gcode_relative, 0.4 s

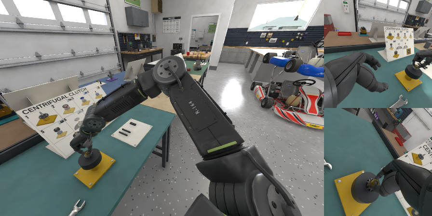R 548 -4 128, 0 -1 -100, 63 78 -1, 4, tips 10 27 103, 14 51 104, 6 37 57, -8 34 51, -17 33 46. L 432 231 202, 19 -72 -67, -97 -26 0, 46, tips 13 -10 105, 20 -68 105, 5 -69 106, -8 -33 55, -18 -33 50. Base. Camera 119 -58 539, 63 -55 -54, -66 -75 0

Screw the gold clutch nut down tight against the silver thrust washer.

T1 G91 G1 X0.3 Y-0.3 Z0.0 A0.2 B-0.2 C-0.6 S0.0
T1 M100 (thumb) 0.2 -10.0 5.6
T1 M100 (index) -2.2 9.9 6.8
T1 M100 (middle) 0.0 0.1 -2.6
T1 M100 (ring) 0.1 0.8 -2.1
T1 M100 (little) -0.7 1.1 -2.9
T2 G91 G1 X0.2 Y0.6 Z-0.2 A0.0 B0.0 C0.0 S45.8
